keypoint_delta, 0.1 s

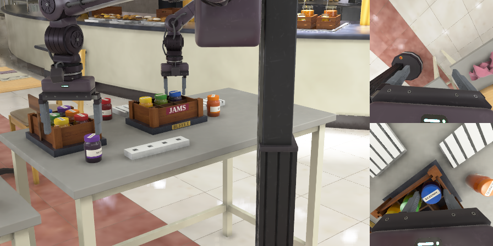R -51 477 1996, -1 100 -1, 99 1 13, 62. L -268 342 1088, 0 100 0, -99 0 10, 110. Base. Camera 586, -1 29 96, 100 2 0

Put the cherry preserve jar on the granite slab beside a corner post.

R500495500 L500500500501500499501500499 B500500500
